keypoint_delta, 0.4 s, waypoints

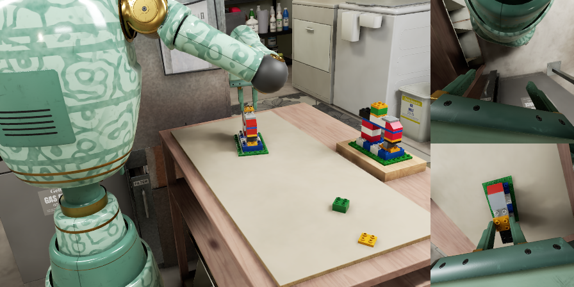R 75 427 1219, 1 100 -2, -100 1 -5, 31. L -420 608 1182, 0 100 0, -100 0 7, 110. Base. Camera 1321, -3 41 91, 100 8 0

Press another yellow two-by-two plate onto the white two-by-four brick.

R500506500492501502508501503 L500500500500500500500500500 B500500500
